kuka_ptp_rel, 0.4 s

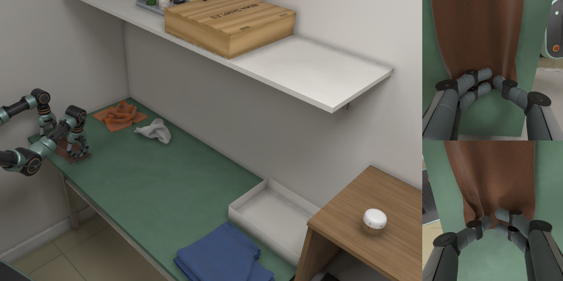R joints 40 -8 65 1 -107 22, 604 -143 29, -4 12 -99, 96 -28 -7, 5, tips 0 -11 144, 12 12 146, -12 11 146. L joints 50 -16 45 -4 -97 -1, 631 58 27, -3 -10 -99, -97 23 1, 1, tips 0 9 144, 12 -9 146, -12 -9 146. Torso joints 662. Base. Camera -453 -1432 1243, 72 38 -58, 49 -87 4

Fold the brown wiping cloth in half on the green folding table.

R: PTP_REL {A1 -1.46, A2 -0.36, A3 1.99, A4 -0.43, A5 -0.55, A6 -0.03}
R: GRIP(6.4)
R: SET_thumb({thumb_x 0.0, thumb_y -2.2, thumb_z 1.5})
R: SET_index({index_x 0.0, index_y -1.2, index_z -0.3})
R: SET_middle({middle_x 0.0, middle_y 1.6, middle_z 1.1})
L: PTP_REL {A1 0.37, A2 -0.01, A3 -1.14, A4 -0.27, A5 -0.88, A6 0.30}
L: GRIP(6.1)
